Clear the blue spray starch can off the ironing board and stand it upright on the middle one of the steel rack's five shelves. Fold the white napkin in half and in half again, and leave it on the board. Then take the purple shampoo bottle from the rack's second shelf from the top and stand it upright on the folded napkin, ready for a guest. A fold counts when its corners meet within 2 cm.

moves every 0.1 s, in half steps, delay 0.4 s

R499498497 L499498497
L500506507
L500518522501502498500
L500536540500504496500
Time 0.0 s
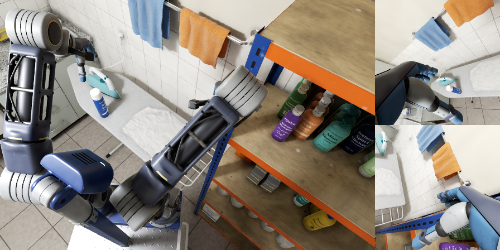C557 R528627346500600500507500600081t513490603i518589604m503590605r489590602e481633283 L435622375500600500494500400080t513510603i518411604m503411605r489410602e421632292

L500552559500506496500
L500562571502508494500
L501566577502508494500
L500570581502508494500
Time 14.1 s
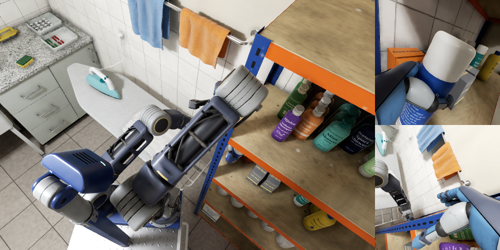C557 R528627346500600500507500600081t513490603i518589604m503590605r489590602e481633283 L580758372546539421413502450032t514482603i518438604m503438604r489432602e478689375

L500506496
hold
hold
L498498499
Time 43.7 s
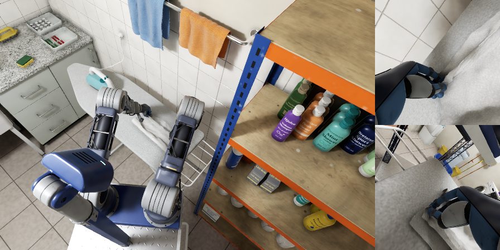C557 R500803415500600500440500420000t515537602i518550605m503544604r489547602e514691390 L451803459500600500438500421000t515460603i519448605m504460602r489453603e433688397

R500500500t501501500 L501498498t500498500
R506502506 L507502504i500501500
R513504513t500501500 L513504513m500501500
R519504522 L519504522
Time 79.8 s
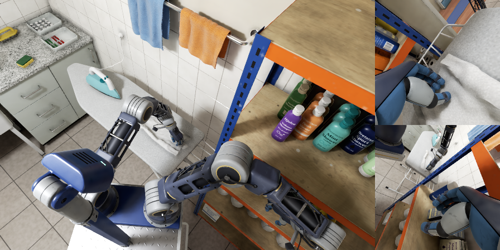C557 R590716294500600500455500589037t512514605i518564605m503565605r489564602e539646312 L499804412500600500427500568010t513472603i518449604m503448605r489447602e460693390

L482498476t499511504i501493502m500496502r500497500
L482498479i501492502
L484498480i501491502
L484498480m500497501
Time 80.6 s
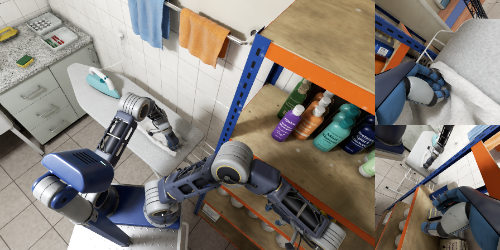C557 R590716294500600500455500589037t512514605i518564605m503565605r489564602e539646312 L493805405500600500427500568011t512471604i518447605m503449605r489448603e456688390

L499496497m500501500
L501482498
L504464500t500502500i500498500m500498500r500497500
L516454508
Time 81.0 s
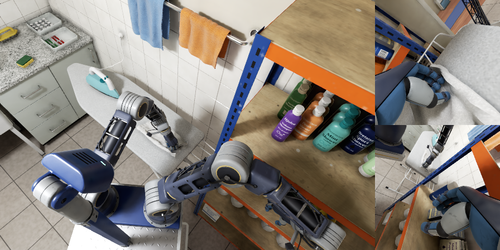C557 R590716294500600500455500589037t512514605i518564605m503565605r489564602e539646312 L492803404500600500427500568015t512474604i518446606m503447605r489448603e455687389

L531452518t500505500i500495500m500495500r500495500
L547460527t500506500i500494500m500494500r500494500
L556470536i500496500
L552480531t500506500i500495500m500494500r500494500
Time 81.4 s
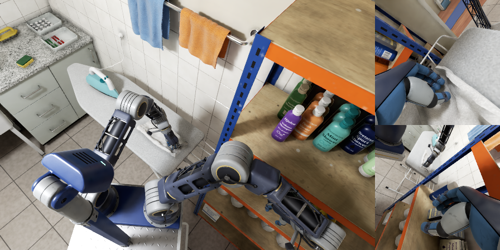C557 R590716294500600500455500589037t512514605i518564605m503565605r489564602e539646312 L494797405500600500427500568017t512475604i517446605m503446605r489446603e455682387

L538486522m500496500
L520492510
hold
L498498499
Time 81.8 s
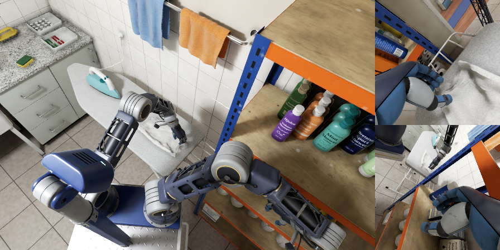C557 R590716294500600500455500589037t512514605i518564605m503565605r489564602e539646312 L505791412500600500427500568029t512481604i518440605m503440605r489439603e460684385

hold
L496498500t501499500r500501500
L485498509503500499500i500501500m500501500
L468500520504500498500t500497500i500503500m500503500r500503500e488500507
L445502534507500497500t500492499m500502500
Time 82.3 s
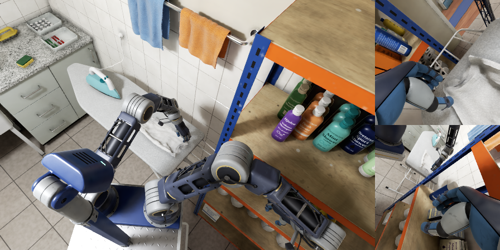C557 R590716294500600500455500589037t512514605i518564605m503565605r489564602e539646312 L507790413500600500427500568034t512484604i518437605m503437605r489437603e461685385

L425506547508500498500t500497500i500503500m500503500r500504500
L414506556509500497500t500495499i500503500
L410506559509500497500t501487496i500508498m500505499r500505500
L407504559509500497500t500500501i500501500m501500500
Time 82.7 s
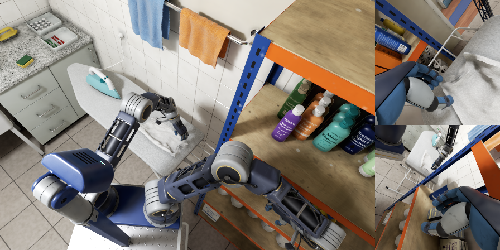C557 R590716294500600500455500589037t512514605i518564605m503565605r489564602e539646312 L501790418501600503427499568029t513481604i517440605m503439605r489439603e458685387

L407506559509500497500t501493498i500504499m500503499r500504500e453516522
L410508559511500498500t499503502i500500501m500502501
L413510558510500499500t500500501i500502501m500504501r500502500
L430518550506500499500i500502501m500504501
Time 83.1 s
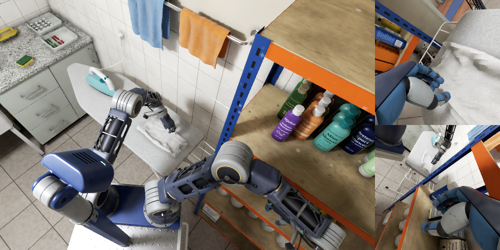C557 R590716294500600500455500589037t512514605i518564605m503565605r489564602e539646312 L482792431503599509426496568015t513472603i517445604m503443605r489444603e446686393

L452528541504500498500t500495499i500503499m500502499
L479532532t500500501i500501500m500502500
L497528527t500501500
L509520523
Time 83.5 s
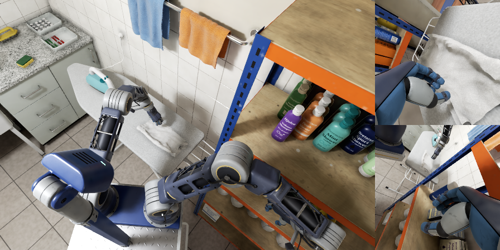C557 R590716294500600500455500589037t512514605i518564605m503565605r489564602e539646312 L464795444505599515426493567015t513474604i517447605m504446606r489447603e437692397

L513514520t500501500
L514512519
L513510518
L512510515
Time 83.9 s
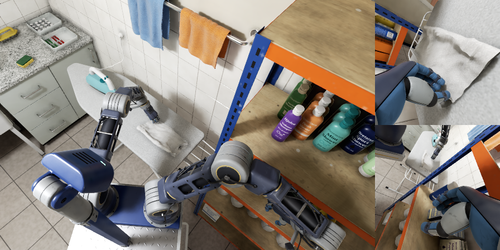C557 R590716294500600500455500589037t512514605i518564605m503565605r489564602e539646312 L462801451506599516426493567013t513473604i517447605m504448606r489447603e435702400

L510510511
L504506505
L500502500
L500488500
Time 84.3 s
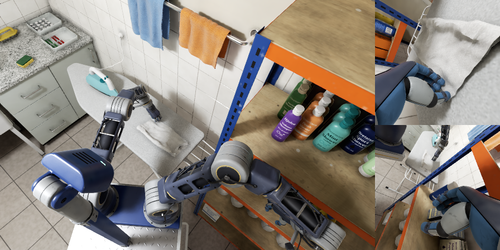C557 R590716294500600500455500589037t512514605i518564605m503565605r489564602e539646312 L465804455505599516426493567013t513474605i517447605m504448606r489447603e436710401

L501470498t500501500i500498501m500499500
L510452488
L522444474497500501500t500503500i500497500m500496500r500497500e523442486
L540456449493500503500e536440481
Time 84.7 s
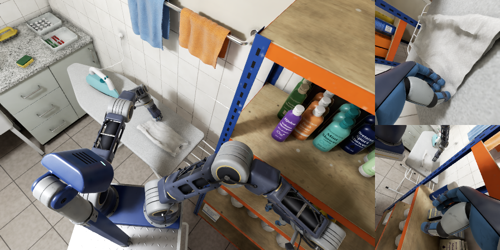C557 R590716294500600500455500589037t512514605i518564605m503565605r489564602e539646312 L466804456505599516426493567013t513474605i517448605m504448606r489447603e437711401

L555474426491500503500t500504500i500497500m500496500r500496500
L561482416491500503500t500504500i500496500m500497500r500496500
L564484415489500502500t500504500i500496500m500497500r500496500
L564484415488500504500t500504500i500496500m500496500r500496500
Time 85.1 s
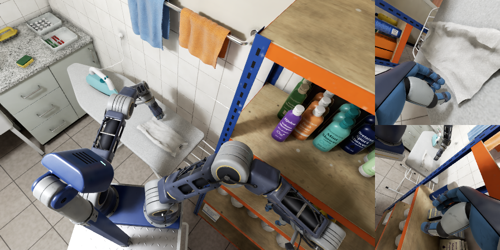C557 R590716294500600500455500589037t512514605i518564605m503565605r489564602e539646312 L471794450505599514426494568018t512476605i518445606m504445606r489445603e441699398

L562486414488500504500i500497500
L561488416491500503500t500503500i500497500m500497500r500497500
L556494420493500503500t500503500m500498500e537474472
L552502426e535482475
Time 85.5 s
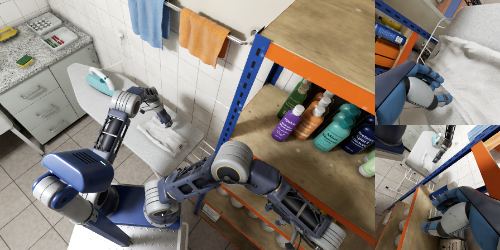C557 R590716294500600500455500589037t512514605i518564605m503565605r489564602e539646312 L485791432502600506427497568027t512480605i518441606m503441606r489440603e449688392

L545510434497500501500e529490481
L536510447498500499500e523496486
L525508461
L511504479
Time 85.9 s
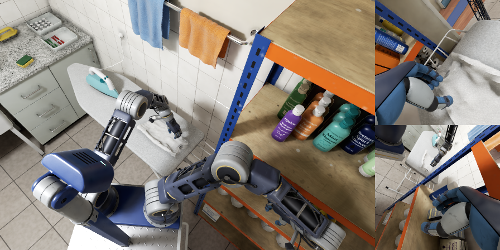C557 R590716294500600500455500589037t512514605i518564605m503565605r489564602e539646312 L497790415500600501427499568033t512484605i518438606m503438606r489437603e457682386

L503500492
hold
hold
L498516496
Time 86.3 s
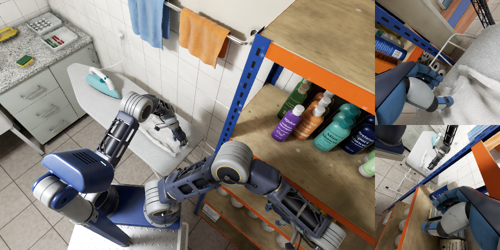C557 R590716294500600500455500589037t512514605i518564605m503565605r489564602e539646312 L503792406500600500427500568034t512484605i518438606m503438606r489437603e460681384

L497536493
L498546492
L497546493
L498540496
L499530497
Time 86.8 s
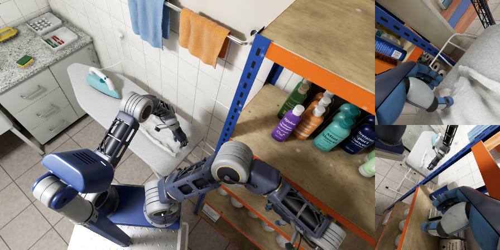C557 R590716294500600500455500589037t512514605i518564605m503565605r489564602e539646312 L503795406500600500427500568034t512484605i518438606m503438606r489437603e461684385

L499516497
Li500499500
Lm500499500
Lt500499500
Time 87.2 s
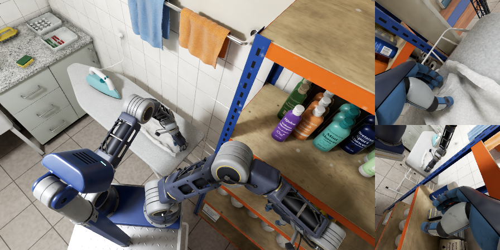C557 R590716294500600500455500589037t512514605i518564605m503565605r489564602e539646312 L503805405500600500427500568034t512484605i518438606m503438606r489437603e461691388

Lt500495500i500505500m500505500r500506499
hold
Li500506500m500505500r500506500
Lt500495500i500507500m500505500r500505500
Lt500495500i500507500m500505500r500505500
Lt500494500i500508499m500505500r500505500
